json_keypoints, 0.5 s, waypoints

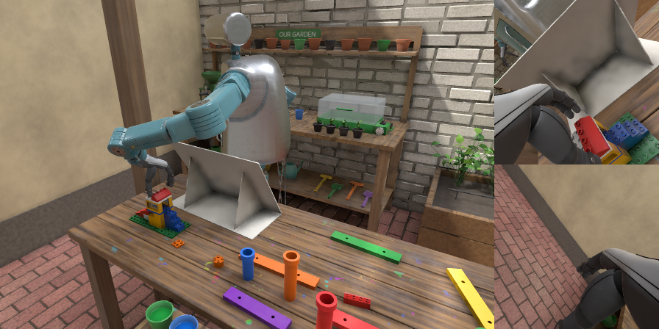R 98 -581 218, 0 0 -100, 97 -26 0, 96, tips 15 -12 123, 21 106 124, 4 106 125. L 318 416 151, 0 1 -100, 51 86 1, 72, tips 15 -3 124, 24 -90 125, 6 -90 125. Base. Camera -29 1377 654, 4 -92 -40, -100 -4 -2
{"right": {"points": [98.3, -581.0, 337.5, 41.9, -566.2, 217.7, 154.0, -596.3, 217.4], "thumb": [15.0, -12.0, 123.1], "index": [21.2, 105.6, 124.2], "middle": [4.0, 106.3, 125.3]}, "left": {"points": [318.1, 414.5, 271.1, 341.3, 455.0, 151.4, 294.3, 376.3, 150.8], "thumb": [14.8, -3.2, 124.2], "index": [23.6, -89.7, 125.2], "middle": [6.2, -90.1, 124.9]}, "base": [0.0, 0.0, 0.000]}

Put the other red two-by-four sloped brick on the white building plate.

{"right": {"points": [98.3, -581.0, 337.3, 41.9, -566.2, 217.5, 154.0, -596.3, 217.2]}, "left": {"points": [318.3, 415.9, 319.2, 342.3, 456.7, 199.0, 293.1, 374.4, 199.4], "thumb": [14.8, -1.1, 124.2], "index": [23.6, -92.7, 125.2], "middle": [6.2, -92.1, 124.9]}, "base": [-0.1, 0.0, 0.000]}
